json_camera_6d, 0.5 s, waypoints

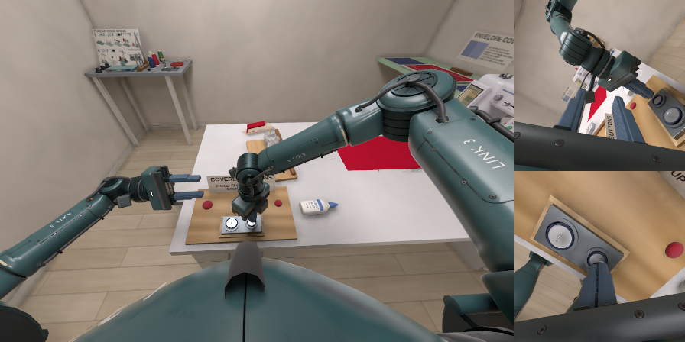R -14 143 541, 1 70 71, 62 -56 55, 1. L -158 41 456, 100 -5 3, 3 90 44, 38. Base. Camera 561, 0 -70 -71
{"right": {"position": [-0.014, 0.143, 0.541], "rotation": [-0.782, -0.439, 0.443, 0.624, -0.558, 0.548], "gripper": 0.001}, "left": {"position": [-0.158, 0.041, 0.456], "rotation": [0.046, 0.438, -0.898, 0.028, 0.898, 0.439], "gripper": 0.038}, "base": [0.000, 0.000, 0.000]}

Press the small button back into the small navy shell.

{"right": {"position": [-0.019, 0.153, 0.552], "rotation": [-0.782, -0.438, 0.444, 0.623, -0.558, 0.548], "gripper": 0.000}, "left": {"position": [-0.158, 0.041, 0.456], "rotation": [0.046, 0.438, -0.898, 0.028, 0.898, 0.439], "gripper": 0.038}, "base": [0.000, 0.000, 0.000]}
